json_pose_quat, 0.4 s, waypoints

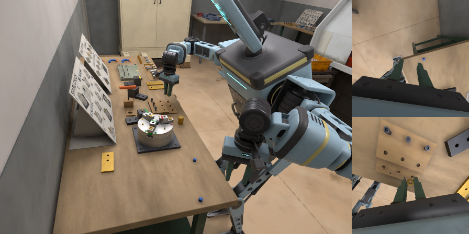R 378 -336 71, 1 0 -100, 56 -83 1, 18. L 383 428 182, 0 0 -100, 87 -49 0, 36. Base. Camera 714 813 661, -28 -80 -53, -96 28 8
{"right": {"position": [0.378, -0.336, 0.071], "rotation": [0.002, 0.955, 0.295, 0.005], "gripper": 0.018}, "left": {"position": [0.383, 0.428, 0.182], "rotation": [0.000, -0.864, -0.503, 0.002], "gripper": 0.036}, "base": [0.000, 0.000, 0.000]}

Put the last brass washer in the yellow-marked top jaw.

{"right": {"position": [0.429, -0.268, 0.111], "rotation": [0.001, 0.872, 0.489, 0.001], "gripper": 0.014}, "left": {"position": [0.383, 0.428, 0.181], "rotation": [0.005, -0.864, -0.503, 0.000]}, "base": [0.001, 0.000, 0.000]}
